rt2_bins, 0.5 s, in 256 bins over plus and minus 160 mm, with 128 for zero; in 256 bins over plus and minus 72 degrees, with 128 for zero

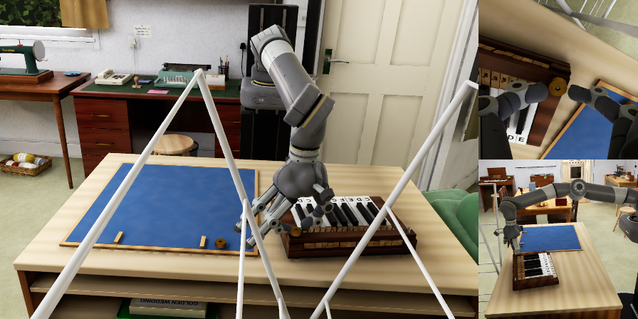R 825 46 70, 0 0 -100, 40 -92 0, 25, tips 0 -25 158, 30 125 157, 0 23 160, -30 125 156. Base. Camera 1553 -67 570, -91 -3 -42, -4 100 3

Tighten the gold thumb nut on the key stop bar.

0 128 128 128 128 128 127 252 128 133 128 128 128 128 128 122 128 128 128 128 128 128 128
